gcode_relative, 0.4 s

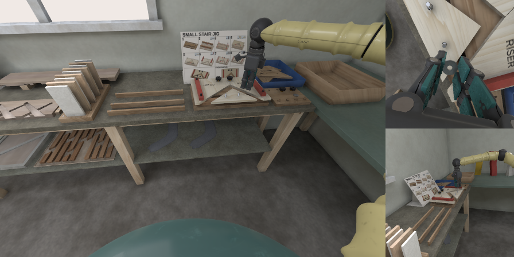R 820 -305 108, 0 -1 -100, 84 -54 1, 23. Base. Head -2 45. Camera 132 -4 494, 71 -3 -71, -4 -100 0

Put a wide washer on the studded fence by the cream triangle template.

G91 G1 X-10.0 Y63.1 Z-11.4 A0.4 B-0.3 C13.2 S19.3
